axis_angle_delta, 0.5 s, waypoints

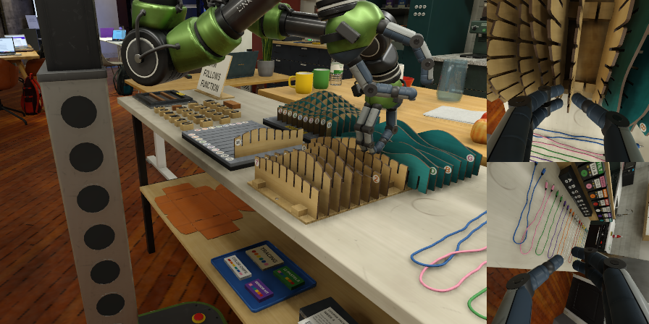R 336 -489 286, 57 -58 -59, 41 -42 81, 12, tips 0 -15 145, 12 14 147, -12 14 147. L 466 -279 106, -17 -6 -98, 98 13 -18, 11, tips 0 14 145, 12 -14 146, -12 -14 146. Base. Camera -100 -905 381, 35 86 -36, 92 -38 -1

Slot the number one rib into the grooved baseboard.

right position: 0.0 0.0 0.0; rotation: -0.87 -0.49 0.02 0.1; gripper: 1.3; thumb: 0.0 0.0 0.0; index: 0.0 0.1 0.0; middle: 0.0 0.1 0.0
left position: -0.1 0.1 -1.9; rotation: 0.11 -0.99 -0.06 0.4; gripper: 0.6; thumb: 0.0 -0.3 0.0; index: 0.0 0.3 0.0; middle: 0.0 0.4 0.0
base: 0.0 0.0 0.0
